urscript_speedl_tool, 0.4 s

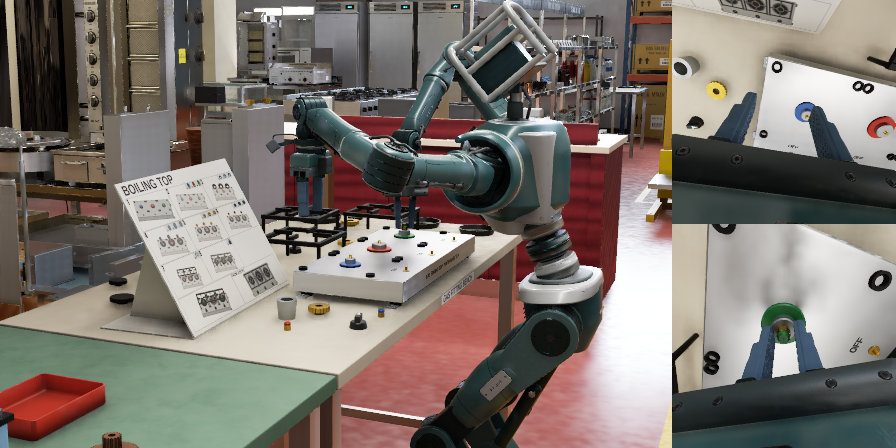R 176 452 2427, 1 100 0, 99 -1 13, 23. L -54 350 2067, 0 100 0, 40 0 92, 60. Base. Camera 1362, 0 18 98, 100 0 0

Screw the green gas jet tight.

speedl(in_tool([-0.002, 0.000, 0.000, 0.01, 0.00, -2.01]), a=5) # right
rq_move(202) # right
speedl(in_tool([0.000, 0.000, 0.000, 0.00, 0.00, 0.00]), a=5) # left
rq_move(116) # left
set_base([0.000, 0.000, 0.000])
